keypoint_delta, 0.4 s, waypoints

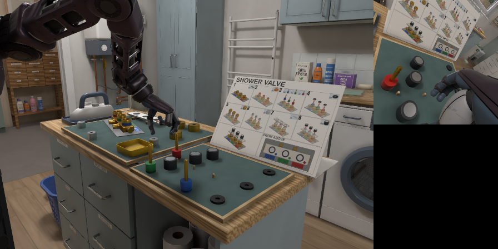R -72 244 808, 0 100 0, 99 0 10, 44, tips 13 11 104, 20 67 105, 5 68 105, -8 34 55, -18 33 50. Base. Camera 372, 0 27 96, 100 0 0

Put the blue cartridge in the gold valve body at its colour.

R568500366506500519494500478t500500500i500500500m500500500r500500500l500500500 B500500500
